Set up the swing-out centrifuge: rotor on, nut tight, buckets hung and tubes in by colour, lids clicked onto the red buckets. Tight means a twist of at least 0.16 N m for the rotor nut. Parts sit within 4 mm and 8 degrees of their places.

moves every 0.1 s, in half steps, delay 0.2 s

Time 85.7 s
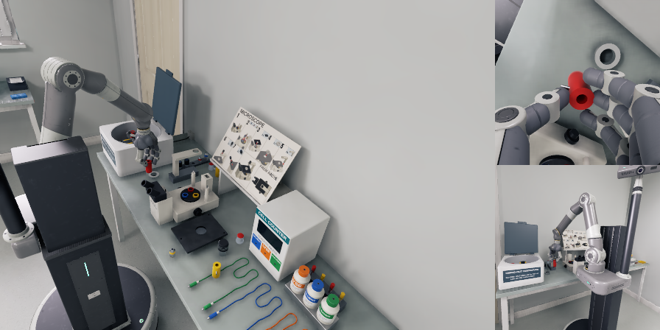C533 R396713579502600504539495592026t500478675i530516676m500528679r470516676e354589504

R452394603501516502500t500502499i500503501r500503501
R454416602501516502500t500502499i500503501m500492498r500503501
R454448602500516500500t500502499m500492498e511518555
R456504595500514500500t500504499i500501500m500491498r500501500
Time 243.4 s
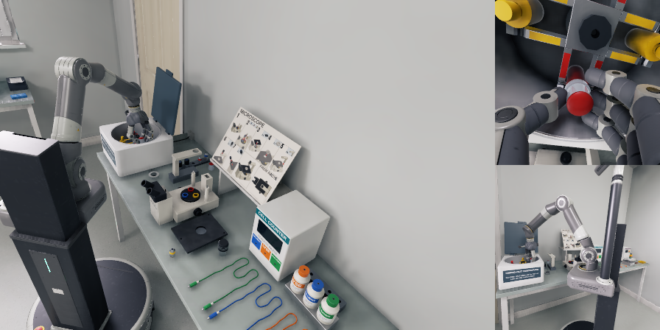C533 R376717622512599496566495575025t500476676i530518677m500524679r470518677e344599542

R503502497503502503500t500504499
R503500497
R503500497502500501500t500504499
R501500498
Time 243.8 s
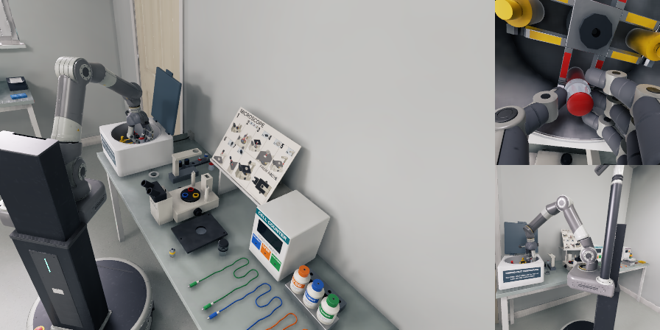C533 R376717621510599498567495574026t500476676i530518677m500525679r470518677e345599541

hold
hold
R501500498503500503500
R501502498508500506500
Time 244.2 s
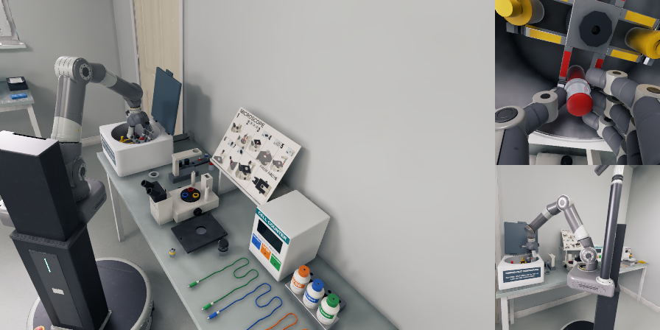C533 R376717621510600499567495574026t500475676i530518677m500525679r470518677e345598540

R503502497510500507500
R503502497510500507500
R503504497510500507500
R503504497510500507500
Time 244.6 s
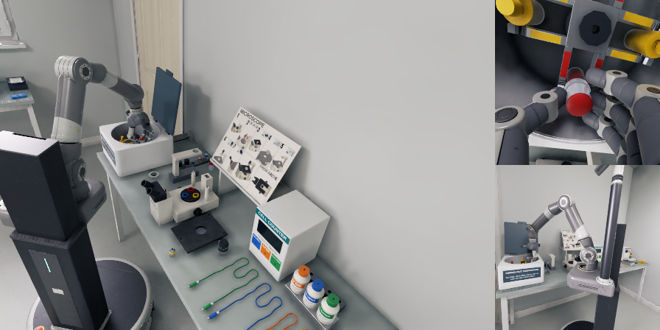C533 R377718621505600505567493574026t500475676i530518677m500524679r470518677e347597537

R501504498508500508500
R501506498508500506500
R501508498505500505500
R501508498503500503500
